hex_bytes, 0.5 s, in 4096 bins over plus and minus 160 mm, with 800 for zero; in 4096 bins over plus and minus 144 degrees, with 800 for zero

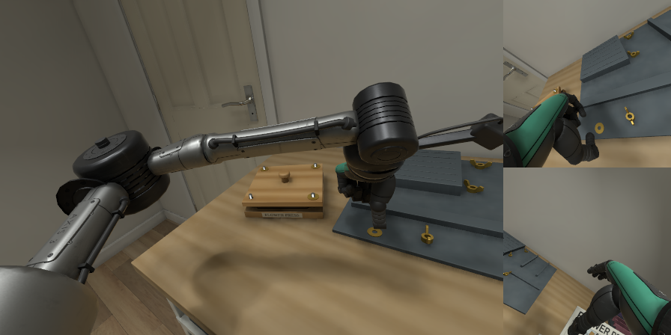R 458 -7 -60, 26 90 34, 55 -43 72, 96, tips 15 -12 123, 21 106 124, 4 106 125, -13 107 122, -28 104 102. L 158 278 324, 0 100 0, -25 0 -97, 19, tips 17 -23 107, 17 -71 108, 6 -44 74, -10 -40 66, -21 -39 59. Base. Head 39 11. Camera 331, -8 42 90, 98 20 0

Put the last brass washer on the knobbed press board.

8008008008008008000008008008008008008008008008008008008008008008008047EC8C28037FE803CC0800800800800800800800800800800800800800800800800800800800800
